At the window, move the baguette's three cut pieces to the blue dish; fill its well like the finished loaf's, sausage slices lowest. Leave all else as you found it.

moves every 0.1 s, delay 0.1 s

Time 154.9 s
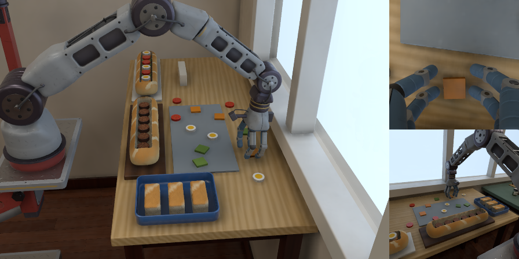C532 R544690518486599497475500597046t518469647i518531647m482530646r482469646e474576510

R500505500
R500500500
Rm500501501
Rr500500501
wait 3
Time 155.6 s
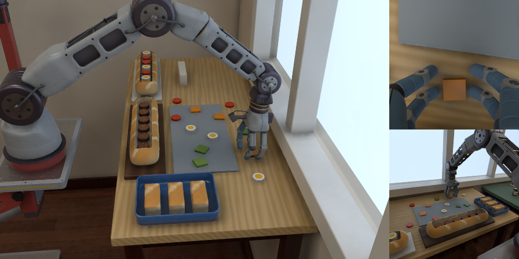C532 R544690518487599497475500597046t518469647i518531647m482531647r482469647e474577510

Rm500499500r500501500
Rt500504500i500496500m500496500r500504500
R500501500500499500500t500507500i500493500m500492500r500508500
Rt500510500i500489500m500490500r500511500
Rt500502500i500498500m500498500r500502500
Rt500500499i500499499m500498499r500502499
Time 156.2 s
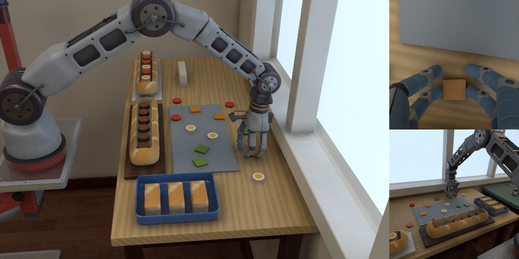C532 R544690518487599496474500597031t518477647i518524647m482525647r482475647e474577510

Rt500498500
R500501500
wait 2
R500498500
R499494500500501501500
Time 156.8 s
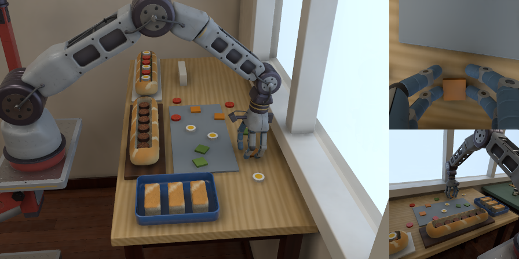C532 R544691518487599496474500597033t518475647i518524646m482525646r482475646e474577510

R494488499
R488485498500501501500
R478483497499502502500
R470482497499502504500
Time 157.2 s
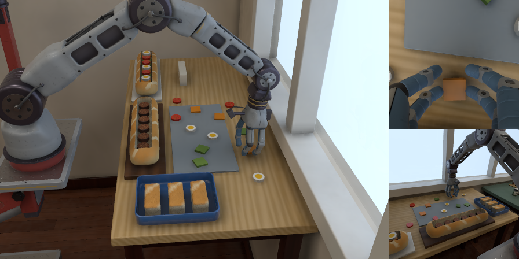C532 R541686518486599497475500597033t518475647i518524646m482525646r482475646e472573510

R463480496499502504500
R460481495499503505500
R458481495499503505500
R457482495499503505500
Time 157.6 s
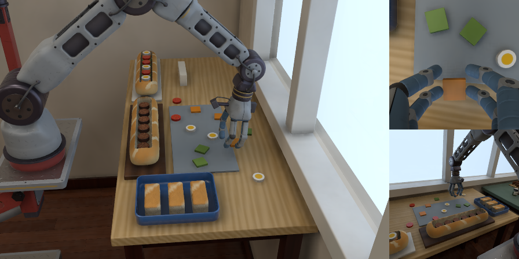C532 R525678516480598496479500598033t518475647i518524646m482525646r482475646e463561509

R456482495499503505500
R457484495499503505500
R456485495499503506500
R456485495499503506500
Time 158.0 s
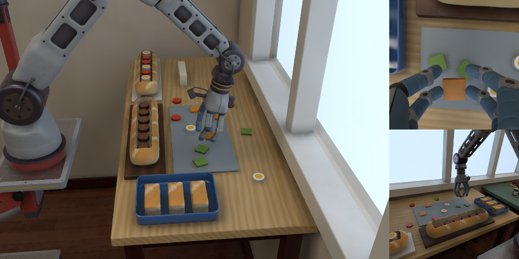C532 R506670514474596495483500599033t518475647i518524646m482525646r482475646e451550507

R458487495499503505500
R460489495500503505500
R465492496500503504500
R472495497500502503500
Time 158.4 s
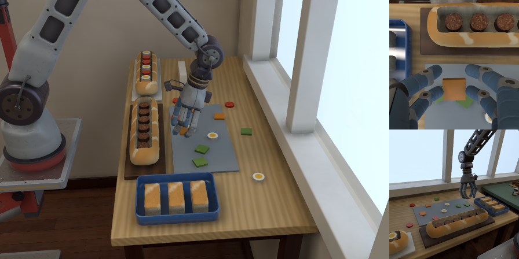C532 R487665512466594496488500599033t518475647i518524646m482525646r482475646e440542505

R481499498500501503500
R488502498499501502500
R494502499
hold
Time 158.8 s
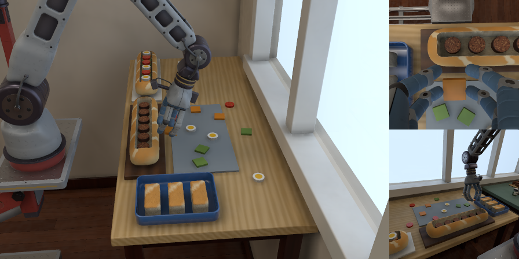C532 R478664511463593496490500600033t518475647i518524646m482525646r482475646e435539505

hold
hold
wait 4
R496500500499500500500
R490499500497500499500
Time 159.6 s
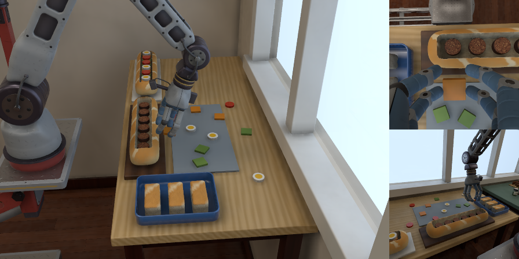C532 R477664511463593496490500600033t518475647i518524646m482525646r482475646e435539505

R483499500494500498500
R477500500492500497500
R471502500490500497500
R467503500489500496500
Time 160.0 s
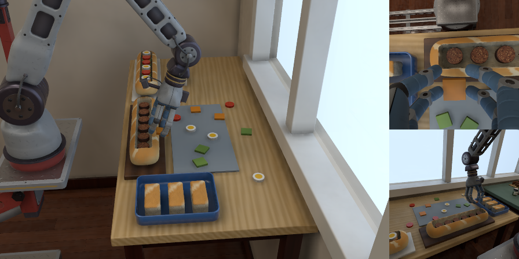C532 R471664511465593488490509599033t518475647i518524646m482525646r482475646e430536506

R470508500490500496500
R475512500491500497500
R486516501
R495516501
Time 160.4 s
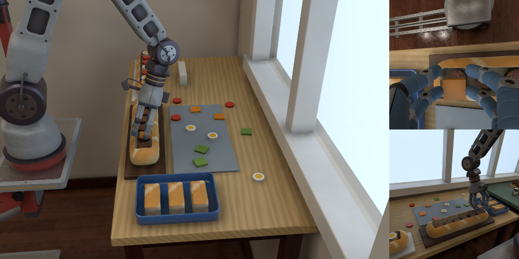C532 R458667510471592474491524597033t518475647i518524646m482525646r482475646e424534510

R500512500
R500506500
hold
R500501500
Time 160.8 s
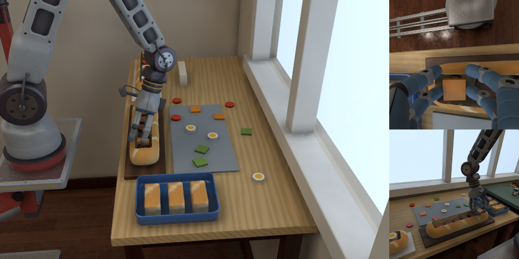C532 R457672510471592473491525596033t518475647i518524646m482525646r482475646e427535512

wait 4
Rm500499500r500501500
Rt500498500i500502501m500501500r500499500
Rt500496500i500504501m500503500r500497500
Ri500504501
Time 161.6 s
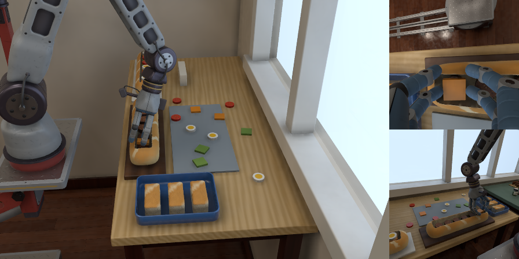C532 R457673510471592473491525596034t518474647i518525646m482526646r482474646e428536512

hold
hold
R500497500
R500492500
R502486503
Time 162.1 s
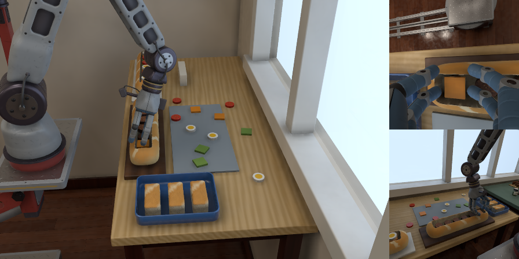C532 R457672510471592473491525596040t518471647i518528647m482528646r482472646e427535512

R504482507
R510485518501499500500
R517493530503499500500
R521500540504500499500
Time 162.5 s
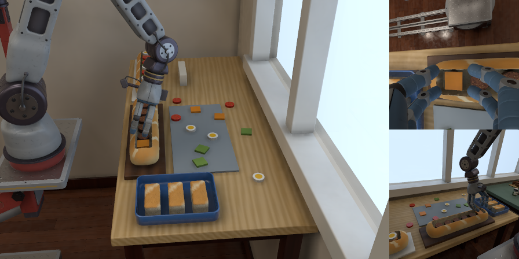C532 R459666514471592474491525596041t518471647i518528647m482528646r482472646e423534511

R523502544505500499500
R524504546505500499500
R524506545505500499500
R524507545505500499500
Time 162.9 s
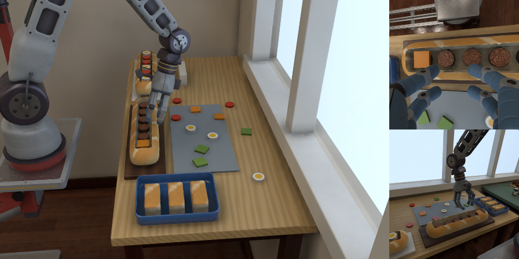C532 R469666533472594479491519598041t518471647i518528647m482528646r482472646e429538519

R524508545505500499500
R524509545506500499500
R523510545506500499500
R523511544505500499500
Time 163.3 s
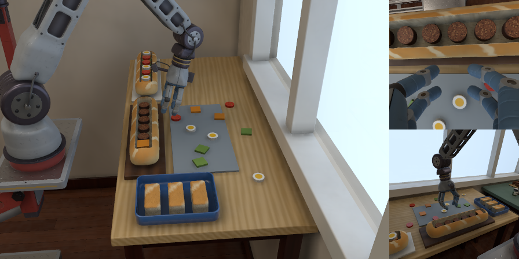C532 R480670553473595486491512599041t518471647i518528647m482528646r482472646e437545528

R523512544505500499500
R523514542505500499500
R522515541505500499500
R518515535504500499500
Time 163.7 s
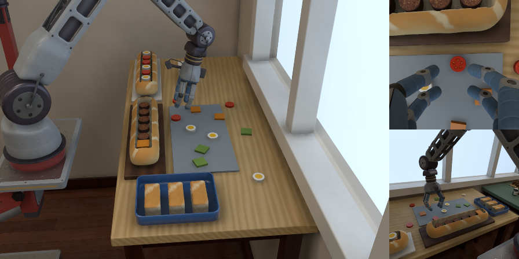C532 R490675572474596493490505599041t518471647i518528647m482528646r482472646e445555538

R514515527503500499500
R509514518503500499500
R506512510
R503507504
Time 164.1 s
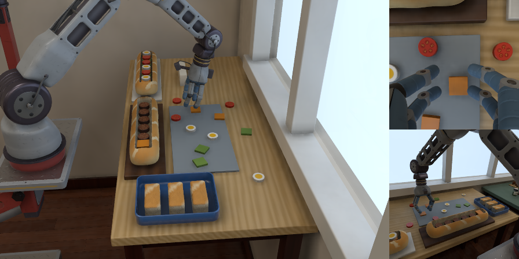C532 R496681585475597497490501600041t518471647i518528647m482528646r482472646e451563544

R501504501
hold
hold
Rt500499500i500501500m500501500r500499500
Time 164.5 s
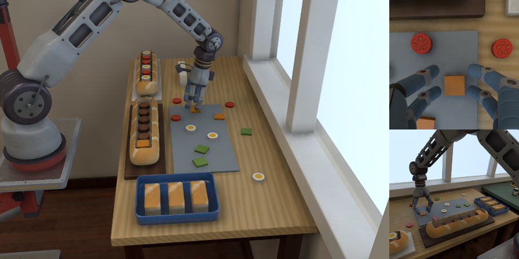C532 R497684586475597498490500600041t518471647i518528647m482528646r482472646e452565545

R499501500t500498500i500503500m500503500r500497500
R499504500
R499505500
R499506500500501500500t500499500
R499505500
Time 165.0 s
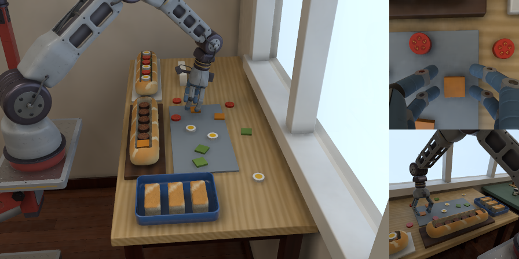C532 R497685586476597498491500600045t518470647i518531647m482531646r482469646e452565545

R500506500
R500505500
R500505500
R500505500
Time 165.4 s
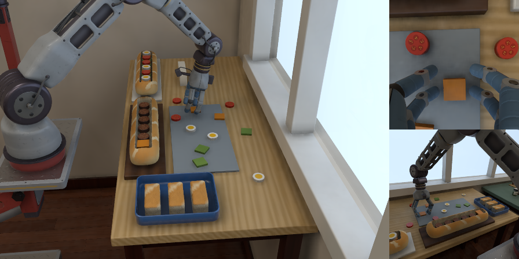C532 R497687586475597498491500600046t518469647i518531647m482531646r482469646e453567546

hold
R500500500
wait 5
Rt500502500i500498500m500499501r500501501
R500501500499499500500t500506500i500494500m500495500r500505500
Rt500509500i500491500m500491500r500508500
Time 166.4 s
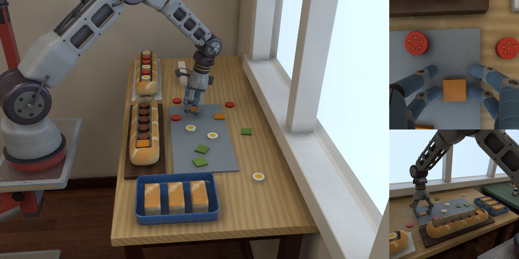C532 R497688586476597498491500600044t518470647i518530647m482531647r482469647e453567546

Rt500511500i500489500m500488500r500511500
R500501500500501500500t500505500i500494500m500490500r500505500
Rt500502500i500498500m500499500r500501500
Ri500500499m500498499r500502499
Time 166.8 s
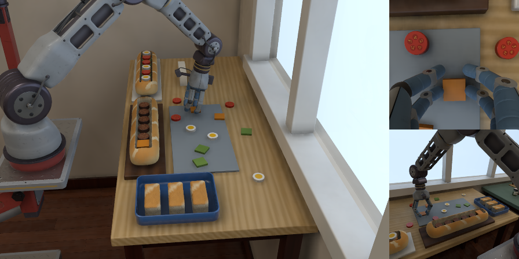C532 R497688586476597497491500600024t518480647i518520647m482524647r482475647e453567546

Rm500499499
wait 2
R500499500
R500497500
R497491499
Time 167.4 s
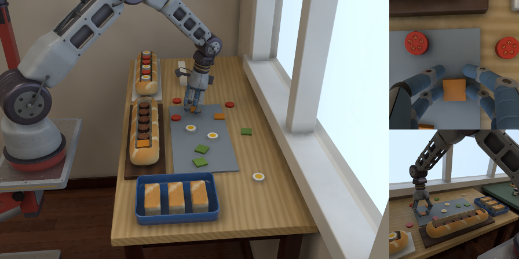C532 R497688586476597497491501600025t518480647i518520646m482525647r482475647e453567546

R494485498500499501500
R488480495500499502500
R482478493499500503500
R476475491499500504500
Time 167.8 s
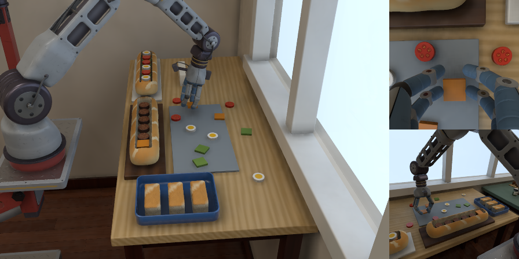C532 R493681584474596497491501600025t518480647i518520646m482525647r482475647e450563544

R473474489500500505500
R471474488500500505500
R472476489500500505500
R475481491500500504500
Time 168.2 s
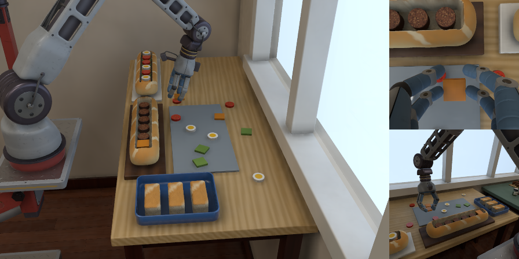C532 R481670579468595497491500600025t518480647i518520646m482525647r482475647e442553539

R479485492500500504500
R483491493
R489497495499499502500
R494500498
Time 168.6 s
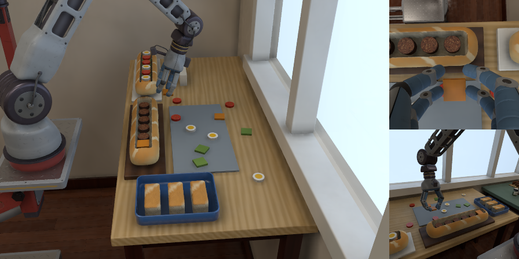C532 R472664576464593497491500600025t518480647i518520646m482525647r482475647e436547536

R498501499500500501500
R500500500
hold
hold
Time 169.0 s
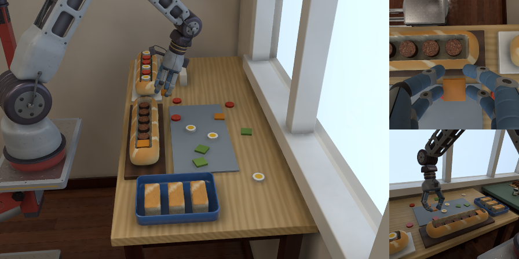C532 R471664576463593496490500600025t518480647i518520646m482525647r482475647e435547535

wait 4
R495499499502500500500
R490498497504500500500
R484499496506500500500
R479501495508500500500
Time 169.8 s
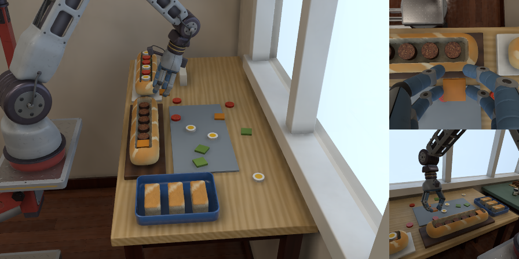C532 R469664575463593499490497599025t518480647i518520646m482525647r482475647e434545534

R472502493510500499500
R468503492512500499500
R471508493511501500500
R477513494509501500500
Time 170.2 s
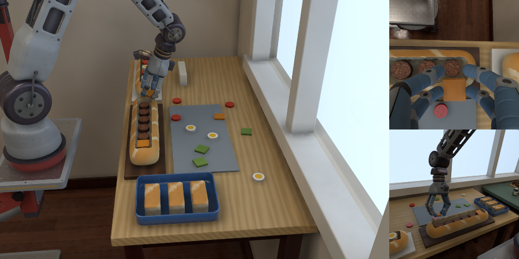C532 R457665573464592513490482598025t518480647i518520646m482525647r482475647e427539528

R487516496505500500500
R496515499
R500512500
R500506500
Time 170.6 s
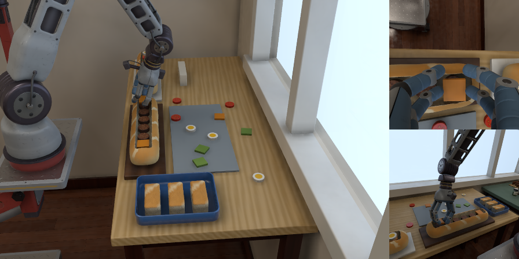C532 R451671572464591521491474596025t518480647i518520646m482525647r482475647e427539527

hold
R500501500
hold
R500500500
hold
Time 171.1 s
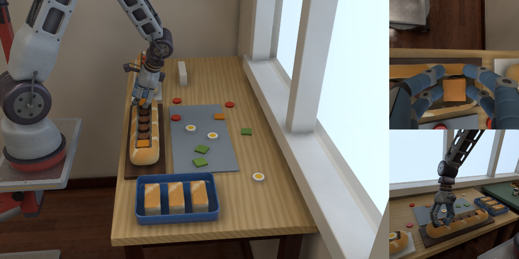C532 R451673572464591521491474596025t518480647i518520646m482525647r482475647e428540528

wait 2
Rt500499499
Rt500497500i500503501m500499500r500500499
Rt500494500i500506501m500502500r500498500
Rt500493501i500508501m500503500r500497500
Ri500506500m500503500r500497500
Rt500497500
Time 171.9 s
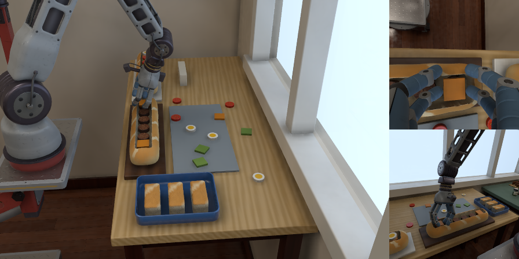C532 R451673572464591521491474596035t518474647i518525647m482526647r482474646e428540528

hold
hold
R500499500
R500495500
R501490500
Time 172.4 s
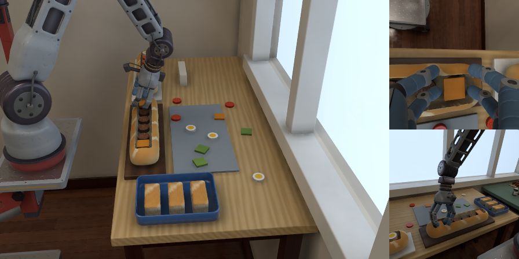C532 R451672572464591521491474596041t518472647i518528647m482528647r482471646e428540528

R504484499
R511482498499501500500
R525488495498502499500
R537497492497503499500
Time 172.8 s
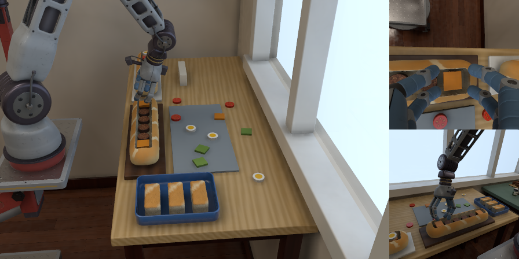C532 R455666571464591520491475596041t518472647i518528647m482528647r482471646e425538525

R545502490496503499500
R548505489496503498500
R548507489496503498500
R547507489496503498500
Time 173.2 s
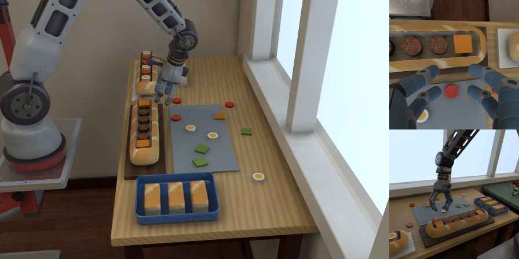C532 R474667567467593517496481598041t518472647i518528647m482528647r482471646e434542525

R548508490496503497500
R548509490496503497500
R548510490496504498500
R547510489496504498500
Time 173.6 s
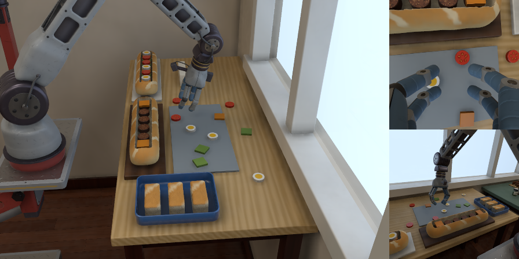C532 R495671562470595513500487599041t518472647i518528647m482528647r482471646e446550525

R547510489496503498500
R547511490496503498500
R547512490496503498500
R546513490496503498500
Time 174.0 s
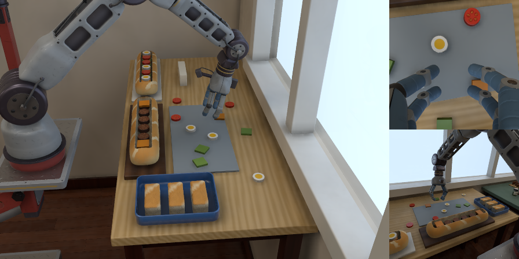C532 R516675557473596508504493600041t518472647i518528647m482528647r482471646e458561525

R544514490496503498500
R540514491496503498500
R533513493
R525512495498501499500
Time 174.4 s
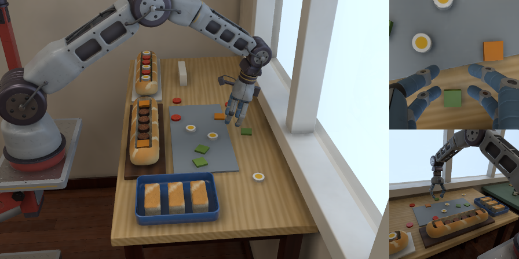C532 R535681552475597504509498600041t518472647i518528647m482528647r482471646e470576525

R516510496498501499500
R509508498
R504504499
hold
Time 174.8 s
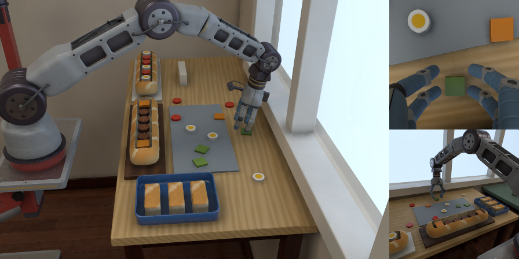C532 R541685551476597502510500600041t518472647i518528647m482528647r482471646e475584525

R500500500
hold
R500501500t500498500i500502500m500503500r500498500
R500503501
R500505501t500498500i500502500r500498500
R500505501
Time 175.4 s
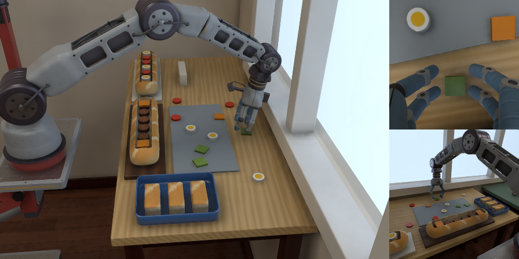C532 R541686551476597502510500600043t518470647i518530647m482530647r482470646e475585525

R500505500
R500506500
R500506500
R500506500
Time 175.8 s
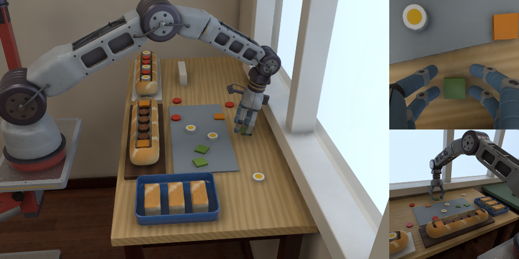C532 R541688551476597502510500600045t518469647i518530647m482531647r482469646e475586526

R500505500
R500504500
R500500500
hold
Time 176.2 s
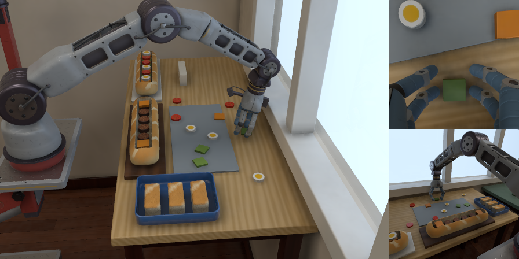C532 R541690551476597502509500600045t518469647i518530647m482531647r482469646e476587526

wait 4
Rt500501500i500499500m500499500
R500501500501500500500t500504500i500496500m500496500r500504500
Rt500508500i500492500m500492500r500507500
Rt500510500i500490500m500489500r500511500
Rt500505500i500495500m500494500r500511500
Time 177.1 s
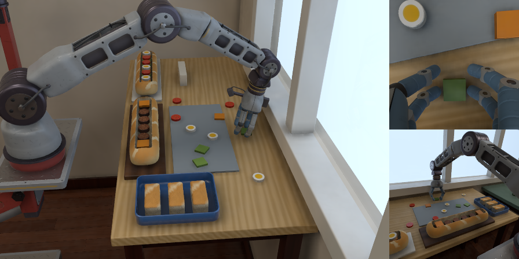C532 R541690551476597503510499600035t518475647i518526647m482526647r482472646e476587525

Rt500505500i500495500m500499500r500499500
Rt500501499i500498499m500497499r500502499
Rt500501500
hold
hold
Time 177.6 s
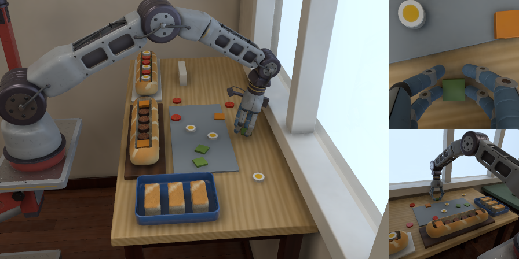C532 R541690551476597503510499600024t518480646i518520646m482524647r482474646e476587526

R500499499
R499496499
R495490501
R489485502
R480482503500498501500
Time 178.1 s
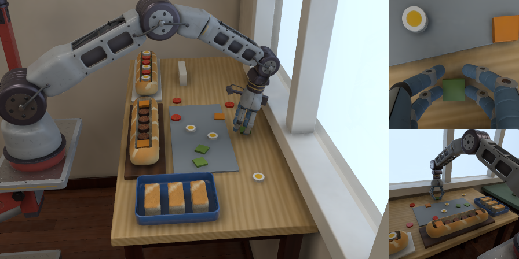C532 R540687552476597503510499600024t518480647i518520646m482524647r482474646e475585525

R471482505500497502500
R464481507500497503500
R459481507500497503500
R456481507500497503500
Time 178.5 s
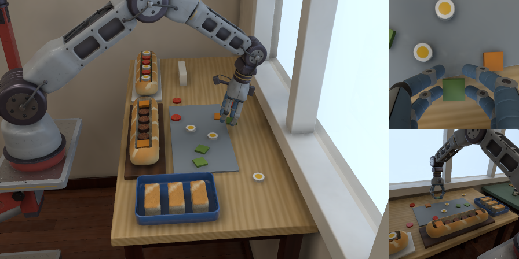C532 R526679554473596502506499600024t518480647i518520646m482524647r482474646e468573526

R455482507500496503500
R455483507500496503500
R455484508500496503500
R454484508500496503500
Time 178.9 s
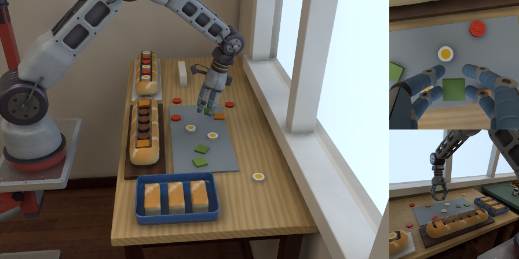C532 R506671557470595501500499600024t518480647i518520646m482524647r482474646e456559527

R454485507499496504500
R455486507499497504500
R457489508500497503500
R462491506500497503500
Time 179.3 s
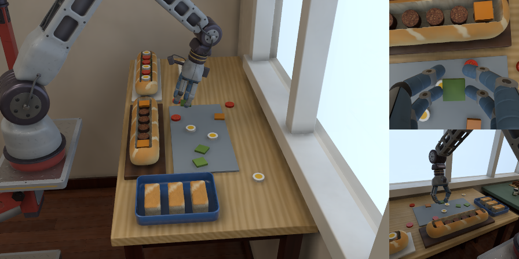C532 R486665560465594498495500600024t518480647i518520646m482524647r482474646e444549528

R469495505500497502500
R477499504500498502500
R485501502
R493503501
